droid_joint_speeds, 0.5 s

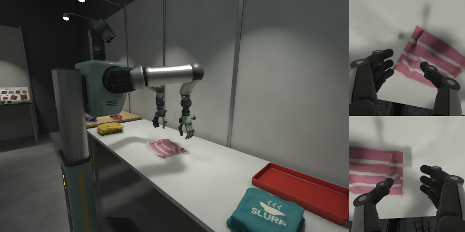R joints 100 29 -119 95 -65 7 -115, 547 -178 139, -1 0 -100, -1 -100 0, 53, tips 0 -36 145, 23 34 146, 0 34 147, -23 35 147. L joints 96 24 -113 89 -69 6 -99, 557 128 138, 0 -1 -100, 26 -97 0, 53, tips 0 36 145, 23 -34 147, 0 -35 147, -23 -34 147. Torso joints 808. Base. Camera -274 -970 533, 65 72 -22, 74 -67 1

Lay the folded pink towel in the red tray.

[-0.03, -0.06, 0.01, -0.06, 0.00, 0.01, 0.03, 0.58, 0.000, 0.000, 0.000, 0.000, 0.000, 0.000, 0.000, 0.000, 0.000, 0.000, 0.000, 0.000, -0.09, 0.02, 0.12, 0.15, -0.08, -0.14, 0.78, 0.58, 0.000, 0.000, 0.000, 0.000, 0.000, 0.000, 0.000, 0.000, 0.000, 0.000, 0.000, 0.000, 0.000, 0.000, 0.000, 0.000]
